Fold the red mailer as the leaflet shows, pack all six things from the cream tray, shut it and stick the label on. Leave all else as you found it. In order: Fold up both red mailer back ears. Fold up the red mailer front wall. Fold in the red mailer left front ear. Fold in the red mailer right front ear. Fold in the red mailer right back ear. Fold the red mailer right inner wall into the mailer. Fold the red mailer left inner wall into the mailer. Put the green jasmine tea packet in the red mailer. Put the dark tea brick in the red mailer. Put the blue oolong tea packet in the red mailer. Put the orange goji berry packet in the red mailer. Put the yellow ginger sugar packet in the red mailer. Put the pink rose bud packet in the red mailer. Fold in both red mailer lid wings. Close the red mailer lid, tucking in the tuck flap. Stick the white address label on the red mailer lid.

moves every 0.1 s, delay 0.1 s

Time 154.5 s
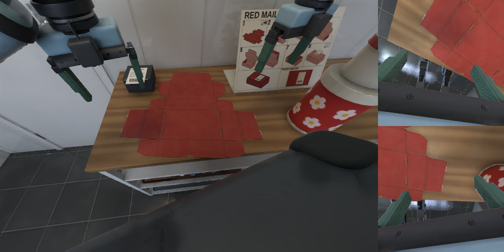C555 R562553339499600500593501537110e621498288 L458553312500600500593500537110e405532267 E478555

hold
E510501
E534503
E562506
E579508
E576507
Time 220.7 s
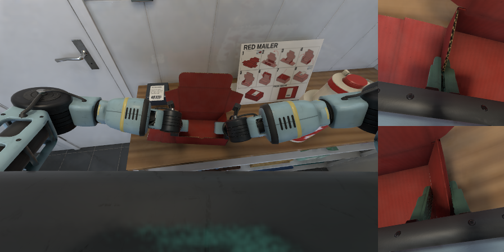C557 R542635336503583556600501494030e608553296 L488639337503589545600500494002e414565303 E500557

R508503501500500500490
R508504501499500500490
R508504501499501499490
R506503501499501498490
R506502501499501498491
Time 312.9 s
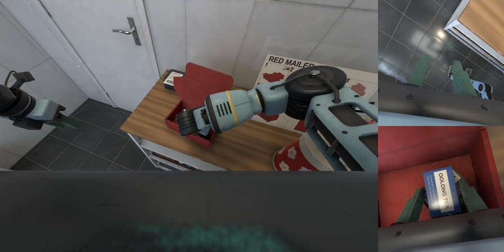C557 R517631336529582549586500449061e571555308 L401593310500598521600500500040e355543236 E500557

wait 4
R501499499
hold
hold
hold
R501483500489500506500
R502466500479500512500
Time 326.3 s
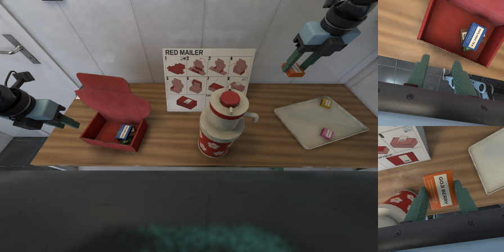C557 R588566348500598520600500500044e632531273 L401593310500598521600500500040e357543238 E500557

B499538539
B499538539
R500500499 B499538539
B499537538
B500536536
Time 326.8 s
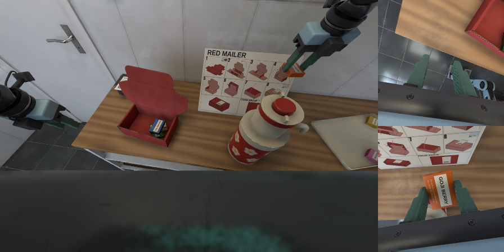C557 R588566348500598520600500500044e632530273 L401593310501598521600500500040e358543238 E500557

B500533534
B500531532
B499528529
B499526526
B500522522
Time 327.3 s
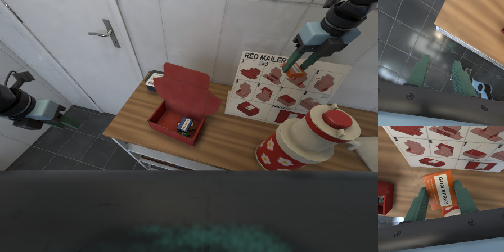C557 R588566348500598520600500500044e632530274 L401593310501598521600499500040e357543237 E500557

B500518519
B500514515
B500510510
B500505505
hold
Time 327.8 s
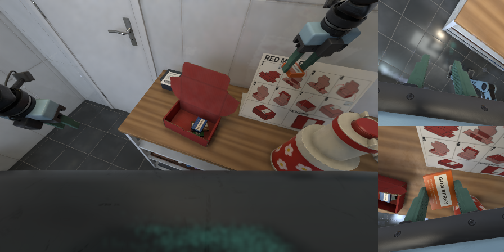C557 R588566348500598521600500500044e630531275 L401594310501598521600499499040e356543236 E500557

hold
R476506492500503500500
R448510483500507500500
R436512480500508500500e482496520
R437512480500508500500e477494523
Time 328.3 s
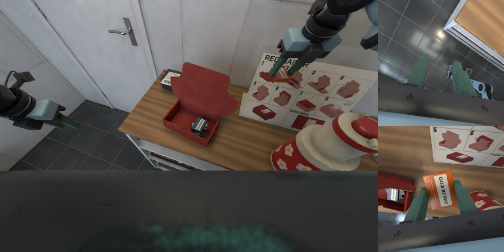C557 R573569344502598521600500493044e627531278 L401593310500598521600500500040e355543236 E500557

R440514481500508500500e474497525
R441516482500509501500e469498527
R442520487500509501500
R444523494500508500500
R446529502501508500500
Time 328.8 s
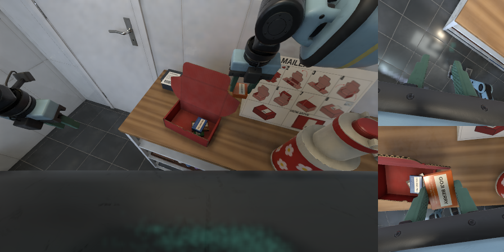C557 R541578335505598520597500477044e611529292 L401593310500598521600500500040e355543236 E500557

R449534508501508501500e454512525
R451538512501508501500e452515522
R452540515501508501500e451518518
R452541516500508500500
R453541517501508500500
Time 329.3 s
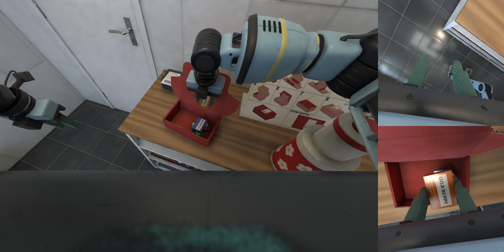C557 R514598341508598519593500462044e585537306 L401593310500598521600500500040e355543236 E500557

R455543516501508501500
R459544515501508501500
R474544510
R489545505e482523497
R498547503e491523497
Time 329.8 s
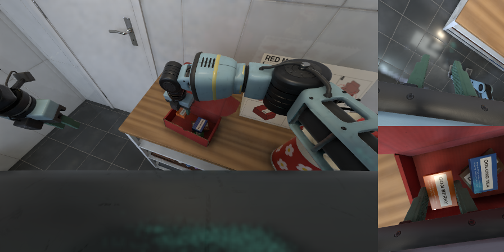C557 R494624347510598518587499451044e558554308 L401594310500598521600500500040e355543236 E500557

R501545501e493524496
R501535500
R500519501
R501510500
R500504500500500500514
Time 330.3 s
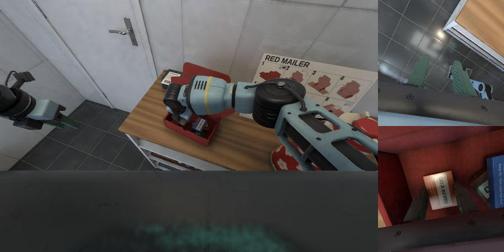C557 R494639347510598518587500451044e555562306 L401594310500598521600500500040e355543236 E500557

R501502500500500500510
hold
hold
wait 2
R500477500
R501454500500501500500
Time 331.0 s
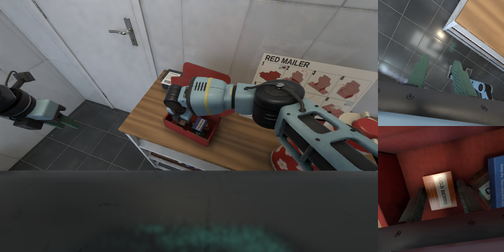C557 R494640347510598518587500451054e555562306 L401594310500598521600500500040e355543236 E500557

R503444501e511467506
R506447498e513468505
R519450494500497500500e527469503
R533453490499494500500
R543454487499493500500
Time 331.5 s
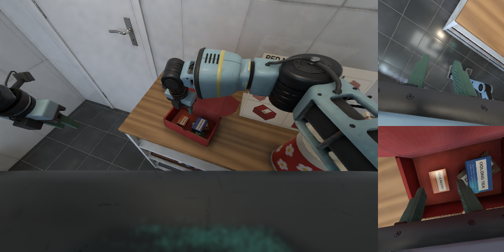C557 R498613346510598519588500452054e564547309 L401594310501598521600500500040e355543236 E500557

R548457484499492500500
R550456484500491499500
R550457484499491499500e551475483
R551459487499491500500e551476478
R553463491499491500504
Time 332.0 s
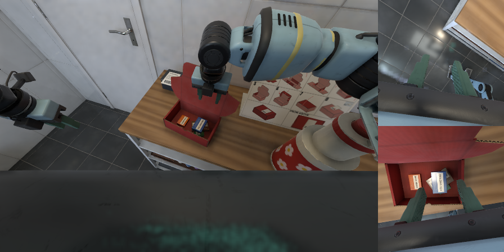C557 R523589338507598520594501467054e592534303 L401594310501598521600500500040e355543236 E500557

R554469498499492499500
R555475504499492499504
R557481510499491500500
R559485515499491500504
R559488517499492499500e528500474
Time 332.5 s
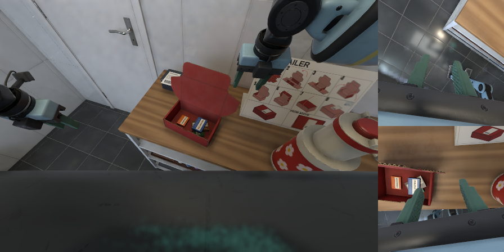C557 R555572339502598521599501484066e620530285 L401593310501598521600500500040e355543236 E500557

R559488518500492499504
R559488518500491499500
R556489516500492500500
R534494510500495500500
R511498504
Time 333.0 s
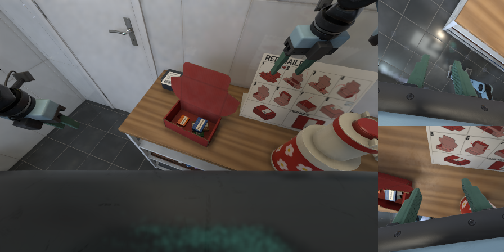C557 R586566347499598521600501499070e629531275 L401593310500598521600500500040e355543236 E500557

hold
hold
hold
hold
hold
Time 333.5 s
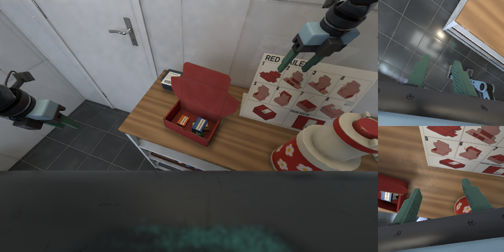C557 R587566348500598521600500500070e629531275 L401593310500598521600500500040e355543236 E500557

B499497500
R500500500 B498492499
B497487497
B496483496
B496479496
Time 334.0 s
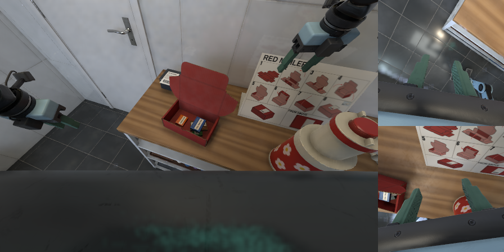C557 R587566348500598521600500500070e630531275 L401594310501598521600499499040e356543236 E500557

B495476496
B494473495
B493470494
B493468493
B492465493
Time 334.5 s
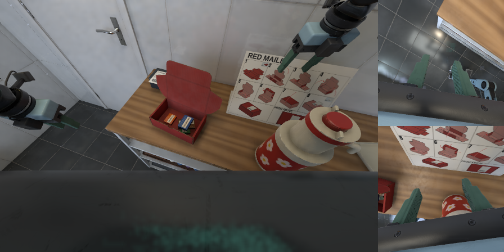C557 R587566348500598521600500500070e630531275 L401593310501598521600500500040e355543236 E500557

B492463493
B492463492
B491462492
B491462492
B492462493
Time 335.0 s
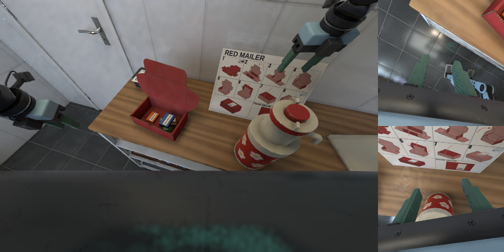C557 R587566348500598521600500500070e629531275 L401593310500598521600500500040e355543236 E500557

B492463493
B492464493
B492466493
B493468493
B493471494
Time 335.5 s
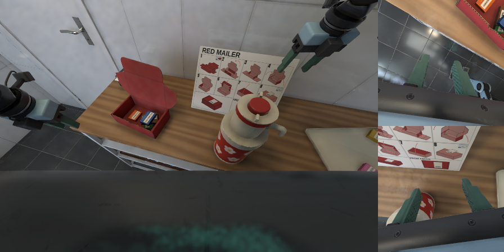C557 R587566348500598521600500500070e629531275 L401593310500598521600500500040e355543236 E500557

B494474495
B495477495
B496480496
B497484497
B498489498
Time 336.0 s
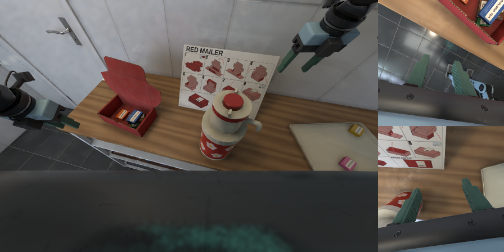C557 R587566348500598521600500500070e630531275 L401593310500598521600500500040e356543236 E500557

B498493498
hold
hold
hold
hold
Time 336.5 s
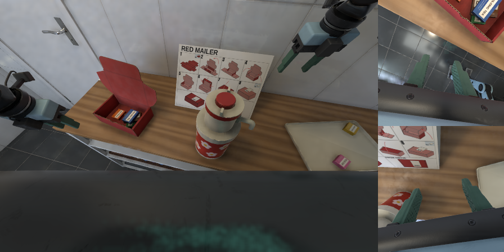C557 R587566348500598521600500500070e629531276 L401593310500598521600500500040e355543236 E500557

hold
hold
R522511497502505499500
R544521494504510498500
R555526492505512498500
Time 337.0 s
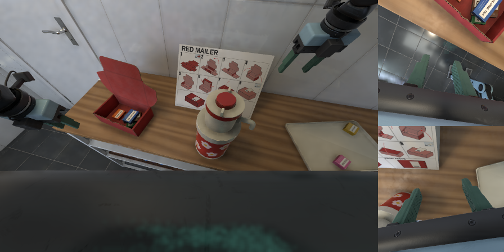C557 R590568348501598522600500497070e631532273 L401593310501598521600500500040e355543236 E500557

R554525493505513498495
R553526493505513497500
R553526493505512497500
R553525492505512497500e512507472
R554525492505513497500
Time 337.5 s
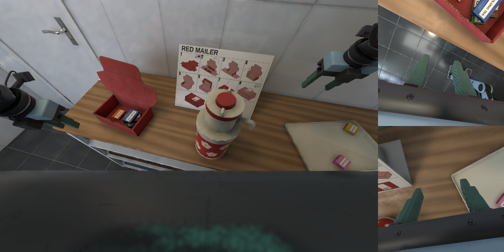C557 R619582344511595529596496474065e641540257 L401593310501598521600500500040e355543236 E500557

R554525492505513497500
R553526492505512498500
R554525493505512497500
R554524493505512497497
R554525492505513497500
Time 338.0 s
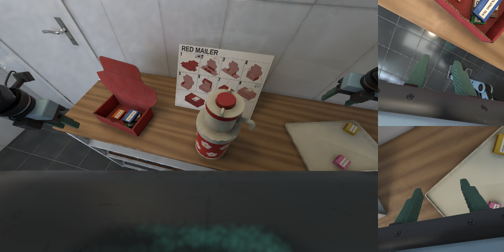C557 R651597339525591534586495450065e645544244 L401593310501598521600500500040e355543236 E500557

R553525492506513497500
R552525492506512497500
R553525492505512497500
R554525492505512497500
R553525492505512498500
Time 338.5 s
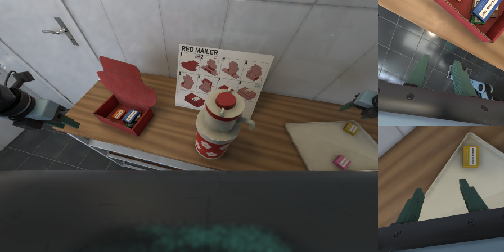C557 R680610334537586535572497430062e646547242 L401593310500598521600500500040e355543236 E500557

R553525492505513498500e496505514
R548522493505512497500e495505517
R531513496504507498500
R510505499501502499500
hold
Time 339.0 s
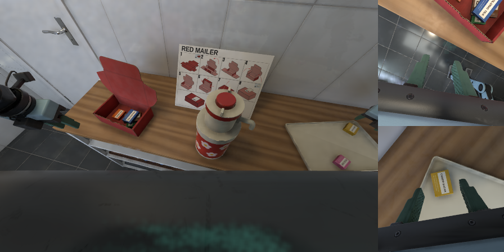C557 R703621330546582533558500419062e644550248 L401594310500598521600500500040e355543236 E500557

hold
hold
hold
R500501501
hold
hold
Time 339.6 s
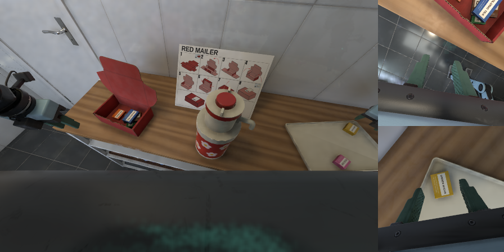C557 R703621331547582533558500419062e644550248 L401593310500598521600500500040e355543236 E500557

hold
R506515505500499500500
R512528509500498500500
R510531509500498500500
R506526505500498500500
R502523502
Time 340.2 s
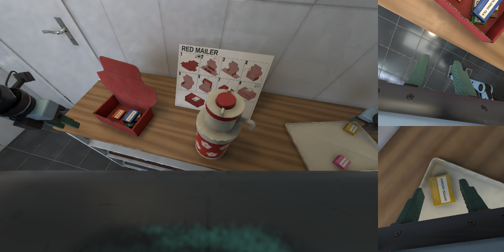C557 R706630334546582534560500420062e641556256 L401593310500598521600500500040e355543236 E500557

R501520501500500500476
R499513502
hold
R499500501
hold
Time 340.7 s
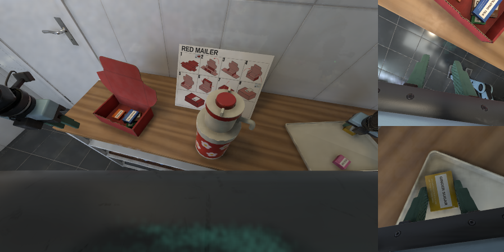C557 R707638335546582534560500420044e637562261 L401593310500598521600500500040e355543236 E500557

R500500501500500500492
hold
R500500500
hold
hold
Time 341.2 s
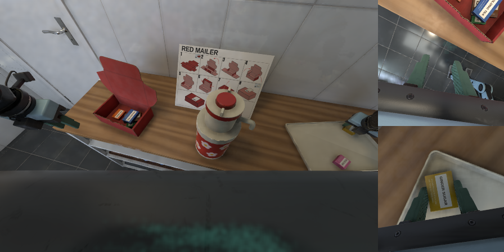C557 R707638335546582534560500420044e637562262 L401593310500598521600500500040e355543236 E500557

hold
hold
R501500499
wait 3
R500480500
R499460500
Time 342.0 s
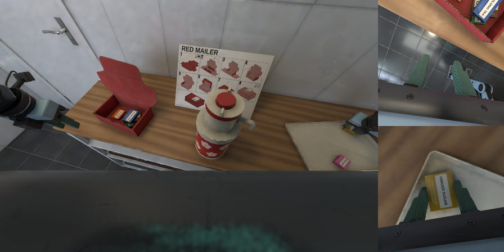C557 R707638335546582534560500420044e637562262 L401593310500598521600500500040e355543236 E500557

R495448499
R486448501500498500500
R470457504500494500500
R455469506500490500500
R444475507500488500500
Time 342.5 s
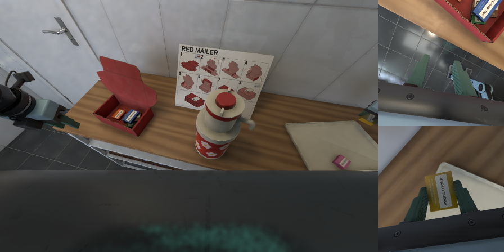C557 R700615335544582536563500423044e644549248 L401593310500598521600500500040e355543236 E500557

R440476507500488501500
R438477508500488501500
R438477508500488500500
R437477508500487500500
R438478507500487501500
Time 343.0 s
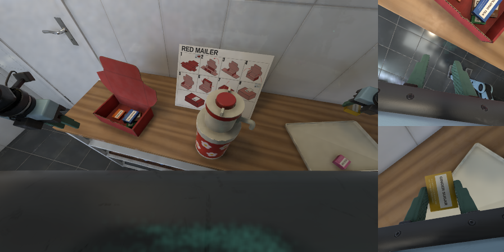C557 R669601339536582545579500438044e646546238 L401593310500598521600500500040e355543236 E500557

R436477507500487501500
R436477508500488501500e499495510
R436477508499488501500e498493516
R438477508499487500500e496493519
R437478507500487500500e495494522
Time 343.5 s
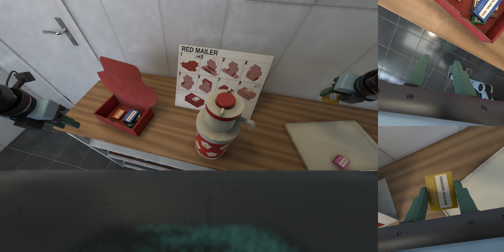C557 R632587343523582553592500460044e645543243 L401594310500598521600500500040e355543236 E500557

R437476507500488501500
R438477506499488501500
R438476507500487500500
R438477507500487500500
R438476506500488500500e483487535
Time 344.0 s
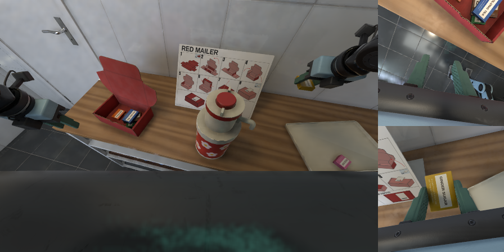C557 R602576346512582556598500480044e642539255 L401593310500598521600500500040e355543236 E500557

R439477506500488500500e480484535
R443479506500489500500e479485533
R464487504500493500500e487492520
R488495501e495498507
Re500498499
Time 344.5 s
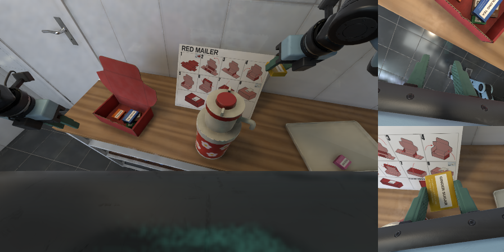C557 R573565349501582557600499499044e633533272 L401593310500598521600500500040e355543236 E500557

hold
hold
hold
hold
R500499500
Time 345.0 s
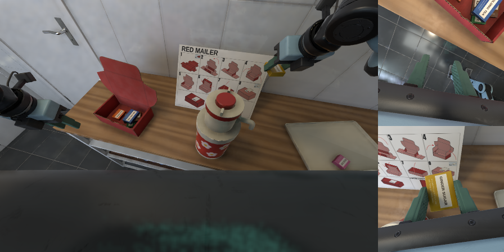C557 R573565350500582557600500500044e632533272 L401594310500598521600500500040e355543236 E500557

hold
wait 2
B501502500
B501506501
R499500501 B502510502
B503513502
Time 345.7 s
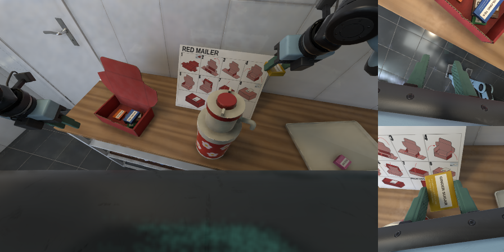C557 R572565350500582557600500500044e632533272 L401594310500598521600500500040e355543236 E500557

B504517503
B505521503
B506524504
B507527504
B507529505
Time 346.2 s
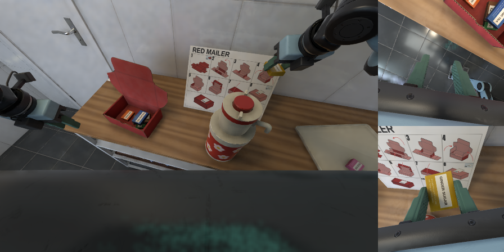C557 R572565350500582557600500500044e634533272 L401594310500598521600500500040e356543236 E500557

B508532505
B508534506
B509535506
B509537506
B509538506
